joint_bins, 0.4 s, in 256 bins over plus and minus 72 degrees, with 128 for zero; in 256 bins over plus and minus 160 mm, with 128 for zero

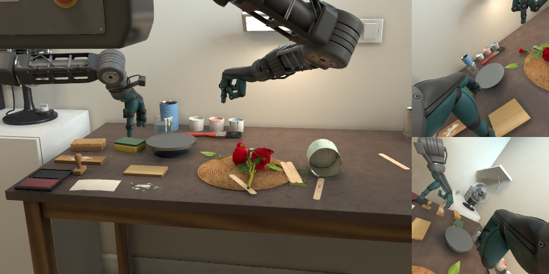R joints 35 54 -51 84 126 -42 -79, 568 -227 202, 20 40 -89, 39 80 45, 0, tips 21 44 80, 18 47 124, 6 43 75, -10 40 66. L joints 41 29 -80 110 9 -81 79, 447 23 141, 1 -1 -100, -100 2 -1, 87, tips 15 4 125, 24 -97 125, 7 -98 125, -10 -40 66. Torso joints 456. Base. Camera -791 -404 502, 94 17 -29, 17 -99 -2

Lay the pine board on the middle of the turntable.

129 129 127 129 128 128 128 0 128 128 128 128 128 128 128 128 128 128 128 128 129 128 128 129 129 127 128 232 128 128 128 128 128 128 128 128 128 128 128 128 100 128 128 128
